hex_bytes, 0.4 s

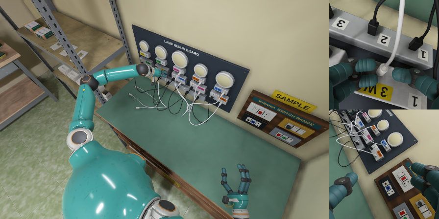R 240 765 179, 2 -7 100, 52 -85 -7, 79, tips 0 -48 146, 12 47 147, -12 48 147. L -70 823 840, 45 72 53, -87 23 43, 19, tips 0 19 129, 12 -18 130, -12 -15 130. Base. Camera 1024, -6 83 55, 100 7 0

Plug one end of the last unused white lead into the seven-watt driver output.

8008008008008008005E88008008008008008008008008007F78006FC800800800C8A80082680C8007DB8018007B97FE800800800
